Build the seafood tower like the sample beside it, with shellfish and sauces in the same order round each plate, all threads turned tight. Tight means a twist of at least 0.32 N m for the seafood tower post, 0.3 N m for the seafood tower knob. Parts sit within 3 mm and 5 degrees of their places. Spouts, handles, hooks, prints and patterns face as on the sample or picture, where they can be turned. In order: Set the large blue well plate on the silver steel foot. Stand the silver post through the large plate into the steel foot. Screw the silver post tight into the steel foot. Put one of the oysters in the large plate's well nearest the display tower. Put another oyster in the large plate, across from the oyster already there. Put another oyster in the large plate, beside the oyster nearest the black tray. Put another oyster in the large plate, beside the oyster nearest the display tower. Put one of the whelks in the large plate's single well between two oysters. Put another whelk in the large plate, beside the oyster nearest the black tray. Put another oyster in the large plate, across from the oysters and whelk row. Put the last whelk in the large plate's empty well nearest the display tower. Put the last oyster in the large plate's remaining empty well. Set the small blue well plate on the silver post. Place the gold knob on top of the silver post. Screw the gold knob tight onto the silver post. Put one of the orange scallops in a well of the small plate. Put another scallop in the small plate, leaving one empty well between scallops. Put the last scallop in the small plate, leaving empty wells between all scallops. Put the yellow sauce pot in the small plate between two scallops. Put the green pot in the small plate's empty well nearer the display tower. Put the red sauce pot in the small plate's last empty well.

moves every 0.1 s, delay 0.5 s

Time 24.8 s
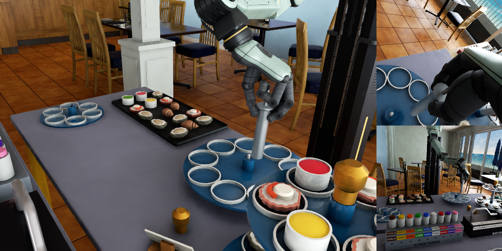C525 R546571419500600500594500467019t519534648i530573650m507573650r487551567e568506491

R488501529500488500500
R491504523501491500500
R494506515501494500500
R497508508501497500500
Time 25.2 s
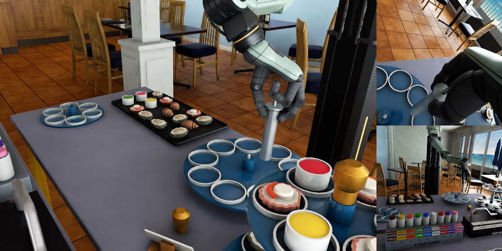C525 R549571418500600500598500481019t519534648i530573650m507573650r487551567e569503488

R499509503t501516496i498489496
R500505501m500491495
hold
hold
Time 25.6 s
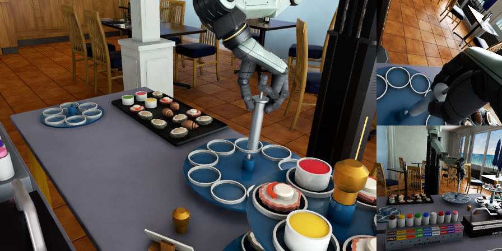C525 R544571431500600499600500501019t519534648i530573650m507573650r487551567e568507492

R500499500
hold
R500500500
R499503500
